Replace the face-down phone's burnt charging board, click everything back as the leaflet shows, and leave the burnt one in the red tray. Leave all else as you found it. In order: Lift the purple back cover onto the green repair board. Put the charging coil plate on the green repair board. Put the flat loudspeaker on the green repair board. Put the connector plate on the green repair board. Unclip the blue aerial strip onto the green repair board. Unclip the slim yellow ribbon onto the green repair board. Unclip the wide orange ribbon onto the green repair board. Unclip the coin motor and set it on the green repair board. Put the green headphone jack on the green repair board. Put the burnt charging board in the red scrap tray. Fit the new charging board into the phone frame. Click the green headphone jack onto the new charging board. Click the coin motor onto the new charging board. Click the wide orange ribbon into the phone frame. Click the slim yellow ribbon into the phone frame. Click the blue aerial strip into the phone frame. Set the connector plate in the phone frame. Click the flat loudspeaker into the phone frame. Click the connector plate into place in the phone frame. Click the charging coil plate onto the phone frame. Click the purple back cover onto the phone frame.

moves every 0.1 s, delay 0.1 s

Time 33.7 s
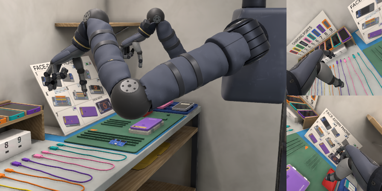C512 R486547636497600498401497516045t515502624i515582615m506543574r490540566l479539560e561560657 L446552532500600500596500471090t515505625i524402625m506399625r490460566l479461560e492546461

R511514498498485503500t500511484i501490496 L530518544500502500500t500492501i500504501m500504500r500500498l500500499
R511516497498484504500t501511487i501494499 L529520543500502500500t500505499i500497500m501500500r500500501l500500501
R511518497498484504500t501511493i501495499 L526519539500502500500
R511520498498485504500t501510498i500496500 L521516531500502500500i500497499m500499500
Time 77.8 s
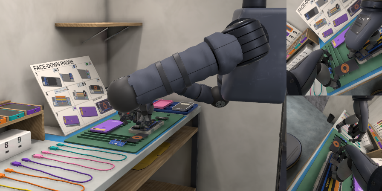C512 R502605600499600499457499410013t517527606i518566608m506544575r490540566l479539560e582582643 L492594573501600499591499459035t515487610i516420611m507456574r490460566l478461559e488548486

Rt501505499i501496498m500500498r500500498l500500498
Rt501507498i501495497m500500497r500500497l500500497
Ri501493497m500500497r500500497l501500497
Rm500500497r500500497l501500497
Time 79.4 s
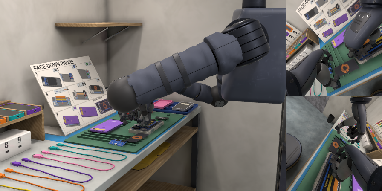C512 R502604600499600499457498410005t517533606i518562607m506544568r490541560l478541554e581582643 L492594573501600499591499459035t515487610i516420611m507456574r490460566l478461559e488548486

R500497500
R500498500
R500499500
hold
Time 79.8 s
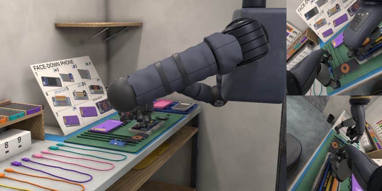C512 R502603600499600499457498410005t517533606i518562607m506544568r490541560l478541554e581582643 L492594573501600499591499459035t515487610i516420611m507456574r490460566l478461559e488548486

hold
R500499500
R500497500
R500494500e497501498
R500492500m500500499
R500494499r500500499l500500499
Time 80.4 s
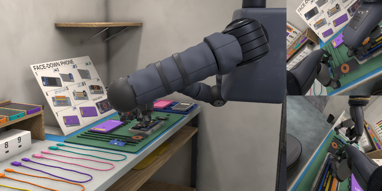C512 R502601600499600499457499410005t517533606i518562607m506544568r490541560l478541554e580582643 L492594573501600499591499459035t515487610i516420611m507456574r490460566l478461559e488548486

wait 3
Rm500500499
hold
Rr499501499
hold
hold
R500495500
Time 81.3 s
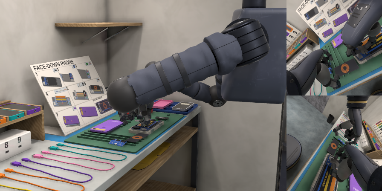C512 R502600600499600499457498410005t517533606i518562607m506544566r490542559l478541554e580582643 L492594573501600499591499459035t515487610i516420611m507456574r490460566l478461559e488548486

R500491502
R498491508
R497493516
R494497531
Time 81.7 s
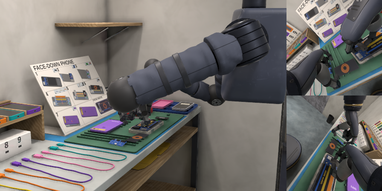C512 R501597602499600499457498410005t517533606i518562607m506544566r490542559l478541554e579581644 L492594573501600499591499459035t515487610i516420611m507456574r490460566l478461559e488548486

R491500543
R490504548
R490508547
R491513544
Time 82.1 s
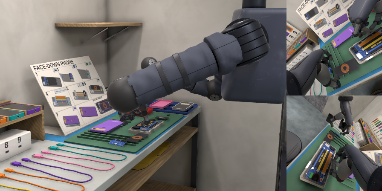C512 R498597620499600499457498410005t517533606i518562607m506544566r490542559l478541554e579576650 L492594573501600499591499459035t515487610i516420611m507456574r490460566l478461559e488548486

R491516540
R494519529
R496519518
R499515508
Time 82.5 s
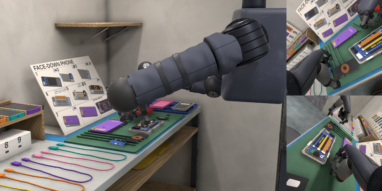C512 R494605635499600498457498410005t517533606i518562607m506544566r490542559l478541554e578573653 L492594573501600499591499459035t515487610i516420611m507456574r490460566l478461559e488548486

R500511502
R500508499i501497498
R500506499
R500504500
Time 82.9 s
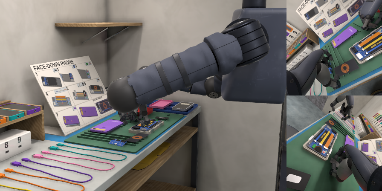C512 R494609636499600499457498410005t517533606i518561607m506544566r490542559l478541554e578574652 L492594573501600499591499459035t515487610i516420611m507456574r490460566l478461559e488548486

R500503500
Ri500498499
hold
hold
Rt500501500i500499500
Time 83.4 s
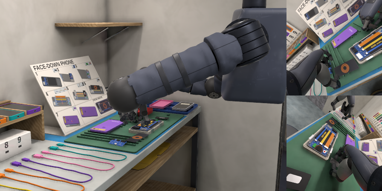C512 R494610636499600499457499410005t517533606i518562607m506544566r490542559l478541554e579574652 L492594573501600499591499459035t515487610i516420611m507456574r490460566l478461559e488548486

Rt501500500i501500500
Rt500498500i500502500
Rt500496501i500503500
Rt500495501i499505500
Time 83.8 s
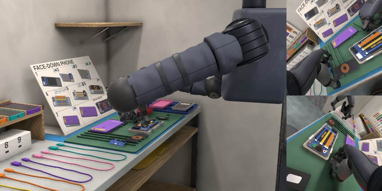C512 R494610636499600499457499410006t517532606i519562607m506544566r490542559l478541554e579574652 L492594573501600499591499459035t515487610i516420611m507456574r490460566l478461559e488548486

Rt500494501i499505500m500500502r500500502l500500501
Rt500494501m500500505r500498503l501498503
Rt500494501m500500506r500498504
Ri500501501m500500505r500498503l501499504
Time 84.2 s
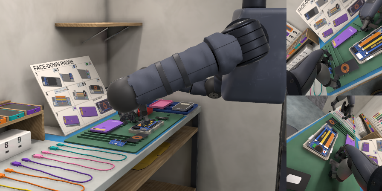C512 R494610636499600499457499410014t517527606i517568607m506544569r490541561l478540556e578574652 L492594573501600499591499459035t515487610i516420611m507456574r490460566l478461559e488548486

Rm500500503r500499503
R501499501m500500502l500500502
R501497501t499500500i500499500r500501502
R500494500t500504499i500496499m500500498r500501499l500500499
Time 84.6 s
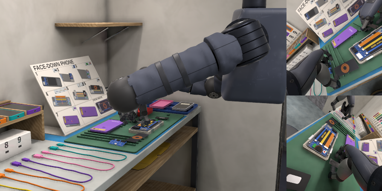C512 R494610636499600499457499410017t517524606i518568608m506543573r490539564l479539559e579574652 L492594573501600499591499459035t515487610i516420611m507456574r490460566l478461559e488548486

R500490499t500505498i500495498m500500497r500500497l501501497
R500490499t500501500i499502500m500500501r500500501l501500501
Rl500500502
Rr500500502l500500502
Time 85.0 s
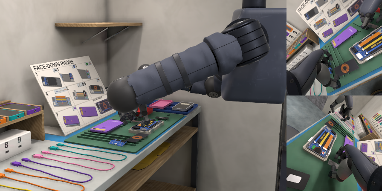C512 R494606636499600499457499410012t517527605i518565606m506543572r490540563l479539557e578573653 L492594573501600499591499459035t515487610i516420611m507456574r490460566l478461559e488548486

Ri500501501r500500501l500500501
hold
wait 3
R500489500t501505501i501495500e497500499 L502500503t502492496i501508496
R501479499 L504500508t502488496i501512496
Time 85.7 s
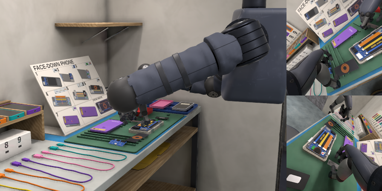C512 R494606636499600499457498410015t517526606i517569608m506543574r490540566l479539560e578573653 L492594573501600499591499459035t515487610i516420611m507456574r490460566l478461559e488548486

R506479496499500500500t500504500i500495500 L507500515501500501500
R513486491i500495500 L510499520501499502500t501490499i501511500
R523493483498499500500i500495500 L512499522i501505500
R531498477497498501500t500502500i501495500 L512500523501500502500t501495500i501505500
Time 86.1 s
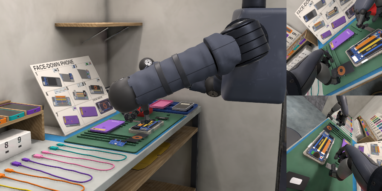C512 R497599634499600498457498410007t517531606i518563608m506543574r490540566l479539560e579573653 L494594578500600500591501459016t517475606i517432608m507456574r490460566l478461559e489550492

R534502475t501503500i501495500 L511500522t500495500i500504500e503500525
R531504477498499501500t501504500i501495500 L511500522501500502500t499504499i500503499r500499500l501500500
R522506483498499501500t500504500i500495500 L510499522501500502500t500502500i500502500
R513508490i500495500 L511501522501500502500t500499500
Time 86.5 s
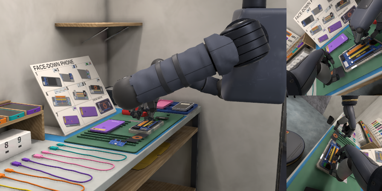C512 R510599624497600495459494409001t518534606i519556608m506543574r490540566l479539560e592576653 L499594588497600501591503460007t517469606i518438608m507456574r490460566l478461559e490551503

R506507495t499503500 L510504521501500502500
R502505498t500503500 L509507519t500497500
R500503500t500503500 L507512514t500499499i500503499m500500499
Rt500504500i500499499 L504515508500500501500t500498500i500501500m499500500
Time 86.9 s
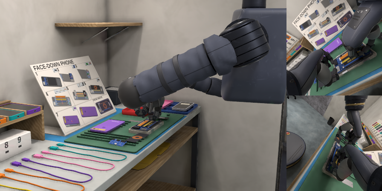C512 R513602621497600494459493409000t517537607i519552608m506543574r490540566l479539560e597577652 L503596597495600502591506460006t517469606i518439608m507456574r490460566l479461559e494552512

Rt500505499 L502513503t500498499i500502499e503502503
Rt500501499i500498499 L500509500t500499500i500499500m500500501
R500500499t501501498i501496498m500500498r500501498l500500498 L500505500
Rm500500497r500500497l501500497
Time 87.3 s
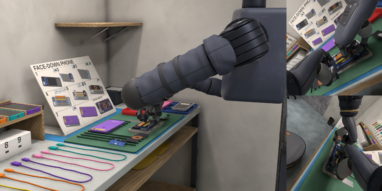C512 R513602621497600494459493409000t517540607i519552608m506543574r490540566l479539560e597576652 L504601599494600502591507460003t517467606i518440607m506457574r490460566l479461559e496554514

Rm500500497r500500497
Rt500502499m500500497r500500497l501501498
Rm500500497r500501498l500501498
Ri500498499
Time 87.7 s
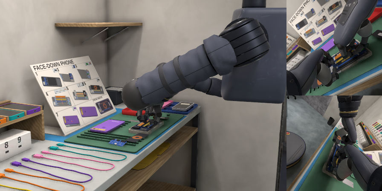C512 R513602621497600494459493409000t518539606i520550608m507544570r490540562l479540556e597576651 L504602599494600502591507460004t517467606i518439607m507456574r490460566l479461559e496554514

Rr500501499
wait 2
R500503500 L500505500
R500507500i500499499 L500509500
R500508500 L501509499
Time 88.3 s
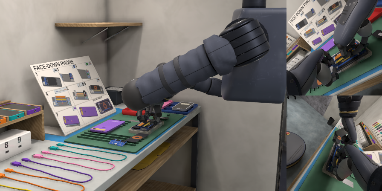C512 R513602621497600494459493409000t517539606i519551608m507544569r490541561l479540555e597576651 L504602599494600502591507460004t517467606i518439607m507456574r490460566l479461559e496554514

R500506500 L500507500
R500504500 L500505500
R500503500 L500503500
hold
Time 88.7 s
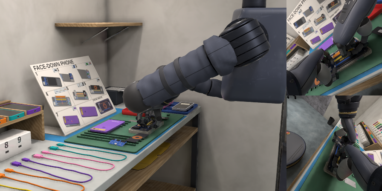C512 R513605621497600494459493409000t517539606i519551607m507544569r490541561l479540555e597577651 L504605599494600502591507460004t517467606i518440607m507456574r490460566l479461559e497556514

Ri500498499 L500502500
Rt501505498i501496498m500501498r500501498l500501498 Li499500501
Rm500500497r500500497
Rt501507497i501494497m500500497r500501497l500501498 Lt500496500i500503501
R500501500t502513492i502488492m500500499r500500499 L500503500i500504501
R500500500t503520486i504482486m500501499
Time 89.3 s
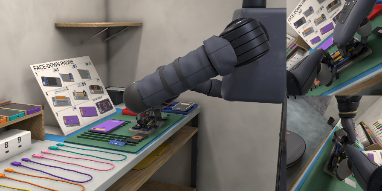C512 R513605621497600494459493409000t518540606i520551607m507544566r490542558l478541553e597577651 L504605599494600503591507460003t517466606i518440607m507456574r490460566l479461559e497556514

Rt504522485i505481485m500501499r500501499l500500499 L501504499t500498501i500504501
Rm500501498 L502504499500501499500t500503500i500504500
Rt504522484r499501498l500500499 Li500505500
Ri505480484
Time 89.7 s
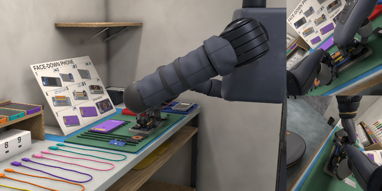C512 R513605621497600494459493409000t517541606i519550607m507545564r490543557l478541552e597577651 L504605600493600503591507460000t517464607i518442608m507456574r490460566l479461559e497556514

Rm500500499l500501499 Li500504500
Lt501497499i501503498m500500499
Lt501488494i502511493m500500497r500500498l500500498
Lt503480489i504517488r500500497
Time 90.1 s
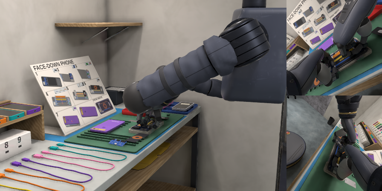C512 R513605621497600494459493409000t517541606i519550607m507545563r489543556l478542551e597577651 L504606599494600503591507459000t517465605i519445607m507457574r490460566l479461559e497556513

Lt503480487i504519486m500500497l501500497
Ri505481484 Lt502479487i503520486m500500497r500500497
Li504521485m500500497r500500497l501499498
Lm500500497l500500498
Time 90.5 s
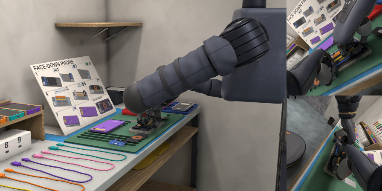C512 R513605621497600494459493409000t517541606i519550607m507545563r489543556l478542551e597577651 L504606599494600503591507459000t517463606i519445607m507456570r490460562l479460556e497556513

L501501500m500500497r500500497l500500498
L501499500
L501497500t504479485i505521483m500500497r500499497l500499498
L501496500
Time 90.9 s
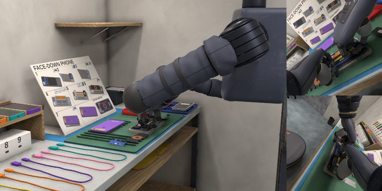C512 R513605621497600494459493409000t517541606i519550607m507545563r489543556l478542551e597577651 L504605599494600503591506459000t517463606i519446608m507456566r490460559l479460554e497556514

L501495500
L501494500m500499498r500499499l500499498
L501494499
L500497500t503481485i505519484r500499499
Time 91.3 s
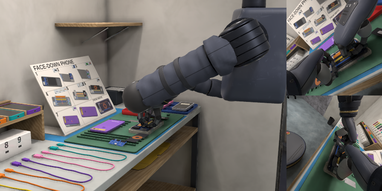C512 R513605621497600494459493409000t517541606i519550607m507545563r489543556l478542551e597577651 L505604599494600503591506459000t517463606i519446608m507456564r490459557l478459552e496556514

L499498500t502484489i504516488m500499499r500499499
Lt502485490i503515489
L500501500r499499499
L500504500t501489492i502511492r499499499
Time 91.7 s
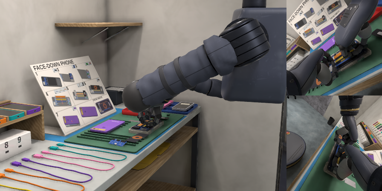C512 R513605621497600494459493409000t517541606i519550607m507545563r489543556l478542551e597577651 L505603599494600503591506459000t518463607i519446608m507455562r490458556l478458551e496555514

L500506500t501491493i502510493
L500505501
L500503500t501489494i502511493
Li502510493
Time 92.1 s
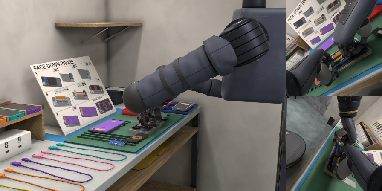C512 R513605621497600494459493409000t517541606i519550607m507545563r489543556l478542551e597577651 L504605599494600503591506459000t517464606i519446608m507454562r490457556l478458551e497556513

Lt501490495i502509494
hold
Rt504521485i505482485 Lt501490494i501510493
Rt503517489i504485489 Lt500491495i500509494
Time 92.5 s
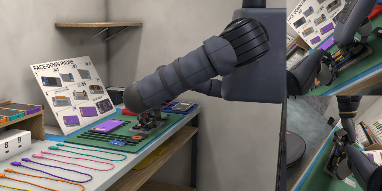C512 R513605621497600494459493409000t517541606i519550607m507545563r489543556l478542551e597577651 L504605599494600503591506459000t518463606i520446608m507454562r490457556l478458551e497556513

R500501500t502512492i502489492m500500499r500501499 Lt501492495
R500500500t502510494i502491494 L500501500t501494497i501507496
R500498500t501508495i501493495 Lt501496498i501504497
R501496500t501507496i501494496 L500500500t501498499i501502498m500501501r500500501l500500501
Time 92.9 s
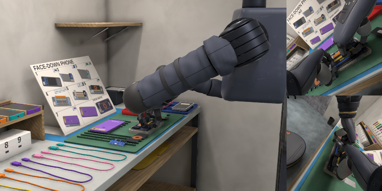C512 R513605621497600494459493409000t518541606i520550607m507545562r490544555l478542551e597577651 L505605599494600503591506459000t517464606i519446608m507454562r490457556l478458551e497556513

R501493501t501505497i500495497 Lt500499499m500501502r500501502l501501502
R502490505m500500501 L500498500t500499499i500501499m500501503r500501503
R504488510t501504498i499496498 L500496500m500501504l501501502
R507490515 L500495500t500498499i500502500r500500502l500500502
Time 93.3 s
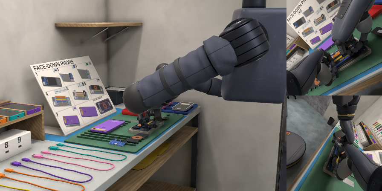C512 R514601623497600494459493409000t517540606i519550607m507545562r490544555l478542551e598575653 L505605599494600503591506459000t518464606i519446607m507456565r490458558l479459552e497556513

R508492517i501497498r500499501 L500494500l500500502e497495502
R505496511t501504498m500500501l501499501 L500492500m500500501
Rt500502499i500498499m500499502r500499502 L500491500
R500500500i500499499m500499503r500499503l501499502 L500494500r500501501
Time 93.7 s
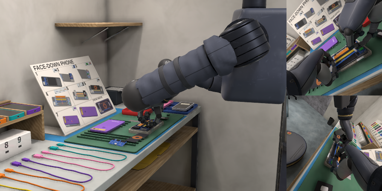C512 R516599628497600494459493409000t517540606i520551607m507545563r490543556l478542551e600574655 L504602599494600503591507459000t518464606i519446608m507456567r490458560l478459554e496555514

Rm500499503l501499502
Rm500500503r500499502l501499502
hold
Rr500500501l500500501
hold
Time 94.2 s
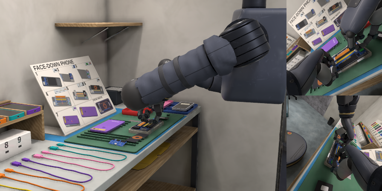C512 R516599628497600494459493409000t517540606i520551608m507544568r490542560l478540554e600573655 L504601599494600503591506459000t518464606i519446608m507456567r490459561l478459555e495554514

hold
L501493499
L500487499
L493487495
Rt500501499 L486492489
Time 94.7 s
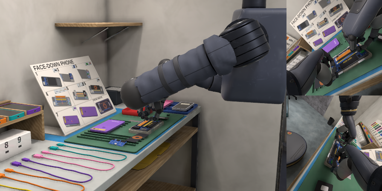C512 R516599628497600494459493409000t517540606i520551608m507544568r490542560l478540555e600573655 L504598599494600503591507459000t518464606i519446608m507456567r490459561l478459555e495553514

L475496480500501500500e488492473
L465499472500502500500e486490463
Rt501502499 L460500468500502500500e486489457
L460500468500502500500
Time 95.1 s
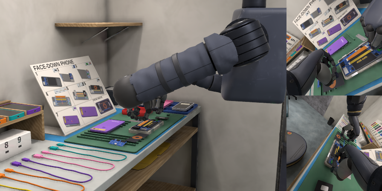C512 R516599628497600494459493409000t517540606i520551607m507544568r490542560l478540555e600573655 L492596590494600503590507457000t518464606i519446608m507456567r490459561l478459555e490550504

L461500469500502500500
L461500469500502500500
L461503469500502500500i500503498e498490460
L461507469500502500500e500490463
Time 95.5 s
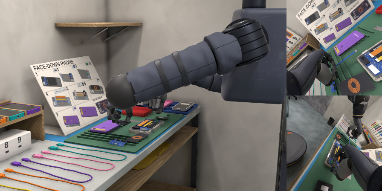C512 R516599628497600494459493409000t517540606i520551607m507544568r490542560l478540555e600573655 L476596577494600503589507455000t518464606i519446608m507456567r490459561l478459555e487546486

L463512471500502500500e502493468
L466515474
L476516481500501500500
L486516488
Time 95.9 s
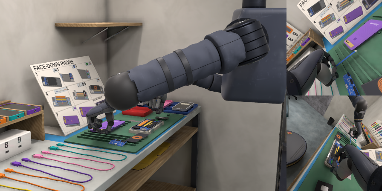C512 R516599628497600494459493409000t517540606i520551607m507544568r490542560l478540555e600573655 L460602565494600503588506453000t518464606i519447608m507456567r490459561l478459555e488543472

L494513495
L498510499
Ri500499499 L500507500
L500506500
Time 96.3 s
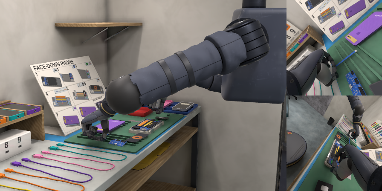C512 R516599628497600494459493409000t517540606i520551607m507544568r490542560l478540555e600573655 L458607563494600503588506452000t518464606i519447608m507456567r490459561l478459555e489546470

Rt500501499 L500504500
L501503500
hold
hold
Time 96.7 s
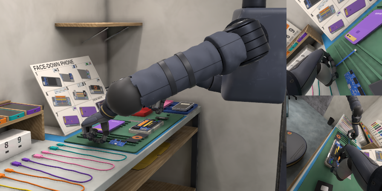C512 R516599628497600494459493409000t517539606i519551607m507544568r490542560l478540555e600573655 L458609563494600503588506452000t518464606i519447608m507456567r490459561l478459555e489546470

hold
Lt500499500i500501500
Rt500502499 Lt500499500i500501500
Lt500502500i500498500
Ri500498499 Lt500503500i500497499
